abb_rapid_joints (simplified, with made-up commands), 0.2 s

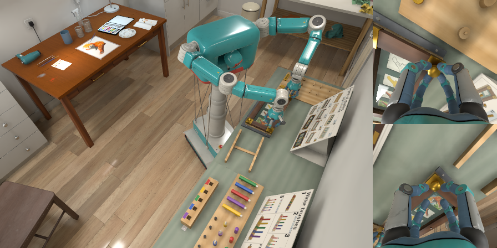R joints 85 3 -67 37 78 -87 -159, 551 11 92, 0 -1 -100, -88 -47 1, 36, tips 0 -25 123, 24 0 123, 0 25 123, -25 0 123. L joints 90 68 -109 115 -91 57 164, 402 296 62, 0 0 -100, -21 98 0, 18, tips 0 15 123, 17 0 123, 0 -17 123, -15 0 122. Torso joints 463. Base. Camera 1181 -839 1246, -58 27 -77, 47 88 -4
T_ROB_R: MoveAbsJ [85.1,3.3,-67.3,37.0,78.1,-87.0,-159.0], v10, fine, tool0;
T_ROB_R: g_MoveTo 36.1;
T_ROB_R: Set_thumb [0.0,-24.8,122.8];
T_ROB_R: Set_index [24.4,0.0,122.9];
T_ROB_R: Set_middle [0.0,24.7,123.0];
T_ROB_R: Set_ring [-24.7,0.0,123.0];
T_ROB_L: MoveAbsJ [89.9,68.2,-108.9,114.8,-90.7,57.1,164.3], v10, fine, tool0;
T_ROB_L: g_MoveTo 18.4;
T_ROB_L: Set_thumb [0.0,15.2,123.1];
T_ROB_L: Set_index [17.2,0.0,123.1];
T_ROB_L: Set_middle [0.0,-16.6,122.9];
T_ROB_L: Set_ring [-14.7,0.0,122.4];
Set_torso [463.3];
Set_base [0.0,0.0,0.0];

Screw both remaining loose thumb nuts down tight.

T_ROB_R: g_MoveTo 36.6;
T_ROB_R: Set_thumb [0.0,-24.9,122.9];
T_ROB_R: Set_index [24.6,0.0,122.8];
T_ROB_R: Set_middle [0.0,25.1,122.9];
T_ROB_R: Set_ring [-25.1,0.0,122.5];
T_ROB_L: MoveAbsJ [89.5,67.8,-108.9,114.5,-91.1,56.8,164.5], v20, fine, tool0;
T_ROB_L: g_MoveTo 3.6;
T_ROB_L: Set_thumb [0.0,3.2,117.0];
T_ROB_L: Set_index [0.3,0.0,114.2];
T_ROB_L: Set_middle [2.0,0.4,113.9];
T_ROB_L: Set_ring [0.2,0.0,114.6];
Set_base [-0.1,0.0,0.0];
